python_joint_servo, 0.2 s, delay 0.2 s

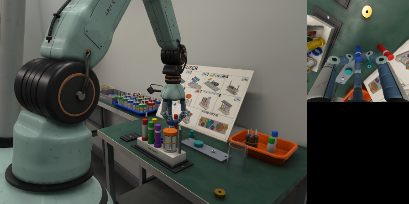R joints -15 20 113 -4 37 19, 409 118 76, 1 0 -100, 100 0 1, 12, tips 0 -13 146, 14 8 147, -12 7 146. Torso joints 232. Base. Camera -169 -441 360, 63 73 -25, 76 -65 0
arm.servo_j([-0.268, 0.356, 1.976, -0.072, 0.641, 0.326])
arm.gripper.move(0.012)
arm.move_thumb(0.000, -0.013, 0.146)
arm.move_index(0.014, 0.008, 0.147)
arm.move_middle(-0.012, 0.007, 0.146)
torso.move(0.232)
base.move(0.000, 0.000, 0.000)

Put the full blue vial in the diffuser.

arm.servo_j([-0.267, 0.237, 1.989, -0.063, 0.746, 0.313])
arm.gripper.move(0.000)
arm.move_thumb(0.000, -0.002, 0.141)
arm.move_index(-0.001, -0.001, 0.138)
arm.move_middle(0.000, 0.000, 0.139)
